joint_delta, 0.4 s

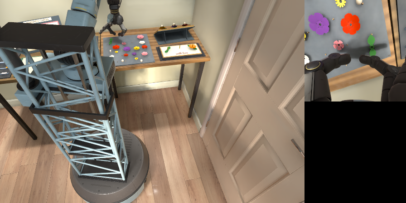R joints 12 47 17 101 -18 33 -64, 738 24 880, 2 5 -100, 18 98 5, 19, tips 0 -22 158, 30 124 157, 0 20 160, -30 122 159. Torso joints 562. Camera -615 -398 1691, 65 7 -75, 11 -99 0

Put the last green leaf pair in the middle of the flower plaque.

R438541488469493489542500t500499500i500500500m500500500r500503497
